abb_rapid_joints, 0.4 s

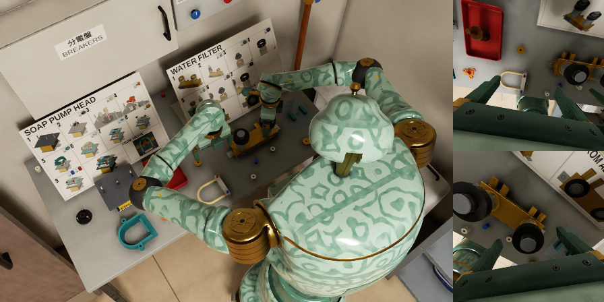R joints 77 24 -92 87 -135 95 164, 476 -99 93, 0 0 -100, 79 -61 0, 110. L joints 74 35 -80 106 110 -114 107, 436 137 160, 0 0 -100, 0 -100 0, 110. Torso joints 379. Base. Camera -229 424 1502, 42 -21 -88, -49 -87 -2
T_ROB_R: MoveAbsJ [76.6,24.1,-92.5,87.3,-135.1,95.1,163.9], vmax, fine, tool0;
T_ROB_R: g_MoveTo 110.0;
T_ROB_L: MoveAbsJ [73.7,34.7,-79.7,105.9,110.0,-113.7,106.6], vmax, fine, tool0;
T_ROB_L: g_MoveTo 109.9;
Set_torso [378.8];
Set_base [0.0,0.0,0.0];

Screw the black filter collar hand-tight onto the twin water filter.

T_ROB_R: MoveAbsJ [81.9,26.9,-90.9,92.3,-132.3,100.8,163.2], vmax, fine, tool0;
Set_base [-0.2,0.0,0.0];
